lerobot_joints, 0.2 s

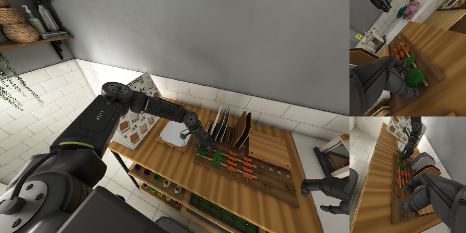R joints 117 95 -120 126 104 -56 -31, 382 -301 985, 0 0 -100, 54 84 0, 30, tips 13 18 105, 19 61 105, 5 60 106, -9 34 55, -18 33 50. L joints 90 34 -115 95 117 -34 -48, 484 48 866, 1 0 -100, -2 100 0, 44, tips 13 -11 105, 20 -69 106, 5 -67 105, -8 -34 54, -18 -33 49. Torso joints 724. Base. Head 26 43. Camera 128 34 1399, 66 32 -68, 44 -90 0
{"right_j1.pos": 117.3, "right_j2.pos": 95.0, "right_j3.pos": -120.2, "right_j4.pos": 126.4, "right_j5.pos": 104.3, "right_j6.pos": -55.8, "right_j7.pos": -31.2, "right_grip.pos": 37, "right_thumb_x.pos": 12.8, "right_thumb_y.pos": 17.9, "right_thumb_z.pos": 104.5, "right_index_x.pos": 19.5, "right_index_y.pos": 60.8, "right_index_z.pos": 105.1, "right_middle_x.pos": 4.9, "right_middle_y.pos": 60.3, "right_middle_z.pos": 105.7, "right_ring_x.pos": -8.7, "right_ring_y.pos": 33.9, "right_ring_z.pos": 55.2, "right_little_x.pos": -17.7, "right_little_y.pos": 33.1, "right_little_z.pos": 49.7, "left_j1.pos": 89.6, "left_j2.pos": 34.5, "left_j3.pos": -115.1, "left_j4.pos": 94.7, "left_j5.pos": 116.6, "left_j6.pos": -34.4, "left_j7.pos": -48.2, "left_grip.pos": 55, "left_thumb_x.pos": 12.7, "left_thumb_y.pos": -11.0, "left_thumb_z.pos": 104.6, "left_index_x.pos": 19.7, "left_index_y.pos": -68.8, "left_index_z.pos": 105.6, "left_middle_x.pos": 5.4, "left_middle_y.pos": -67.2, "left_middle_z.pos": 105.4, "left_ring_x.pos": -8.4, "left_ring_y.pos": -33.8, "left_ring_z.pos": 53.9, "left_little_x.pos": -18.1, "left_little_y.pos": -33.1, "left_little_z.pos": 49.0, "t1.pos": 723.8, "forward.pos": 0.0, "left.pos": 0.0, "turn_left.pos": 0.0, "pan.pos": 25.9, "tilt.pos": 43.0}

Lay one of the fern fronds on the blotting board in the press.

{"right_j1.pos": 117.3, "right_j2.pos": 94.9, "right_j3.pos": -120.2, "right_j4.pos": 126.5, "right_j5.pos": 104.3, "right_j6.pos": -55.7, "right_j7.pos": -31.1, "right_grip.pos": 37, "right_thumb_x.pos": 12.9, "right_thumb_y.pos": 18.0, "right_thumb_z.pos": 104.5, "right_index_x.pos": 19.5, "right_index_y.pos": 61.3, "right_index_z.pos": 105.6, "right_middle_x.pos": 4.9, "right_middle_y.pos": 60.3, "right_middle_z.pos": 105.6, "right_ring_x.pos": -8.8, "right_ring_y.pos": 33.8, "right_ring_z.pos": 55.1, "right_little_x.pos": -17.3, "right_little_y.pos": 33.1, "right_little_z.pos": 49.9, "left_j1.pos": 91.7, "left_j2.pos": 41.3, "left_j3.pos": -112.4, "left_j4.pos": 95.3, "left_j5.pos": 120.4, "left_j6.pos": -41.1, "left_j7.pos": -54.0, "left_grip.pos": 53, "left_thumb_x.pos": 12.7, "left_thumb_y.pos": -12.7, "left_thumb_z.pos": 104.5, "left_index_x.pos": 19.7, "left_index_y.pos": -68.2, "left_index_z.pos": 105.6, "left_middle_x.pos": 5.4, "left_middle_y.pos": -67.0, "left_middle_z.pos": 105.3, "left_ring_x.pos": -8.4, "left_ring_y.pos": -33.8, "left_ring_z.pos": 53.5, "left_little_x.pos": -17.9, "left_little_y.pos": -33.1, "left_little_z.pos": 48.9, "t1.pos": 723.9, "forward.pos": 0.0, "left.pos": 0.0, "turn_left.pos": 0.0, "pan.pos": 25.9, "tilt.pos": 43.0}
